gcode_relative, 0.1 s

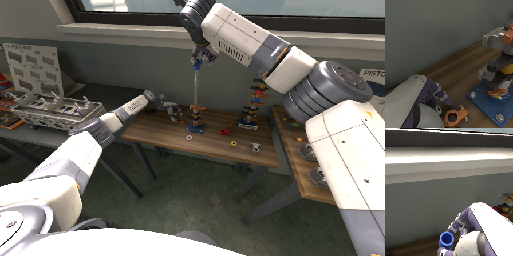R 684 116 388, 30 40 -87, 80 -59 0, 9, tips 16 31 124, 15 66 125, 7 45 63, -10 43 56, -22 42 51. L 708 236 40, -18 -47 -87, -94 35 0, 24, tips 15 -19 124, 15 -75 125, 6 -43 74, -10 -40 66, -21 -39 60. Base. Head 12 46. Camera 128 18 581, 68 15 -72, 21 -98 0

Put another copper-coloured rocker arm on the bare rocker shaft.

T1 G91 G1 X-0.1 Y0.1 Z-9.3 A0.0 B0.0 C0.0 S0.0
T1 M100 (thumb) -0.4 1.5 -0.1
T2 G91 G1 X0.6 Y-0.3 Z-6.5 A0.0 B0.0 C0.0 S22.7
T2 M100 (thumb) 0.8 -2.5 0.5
T2 M100 (index) 0.1 2.5 0.0
